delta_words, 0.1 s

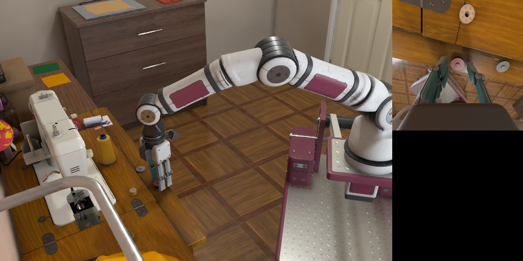R -152 768 936, 0 100 1, -69 -1 73, 42. Camera 795, -3 54 84, 100 5 0

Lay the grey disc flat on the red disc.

R left 2 up 18 away 3 tipaway 0
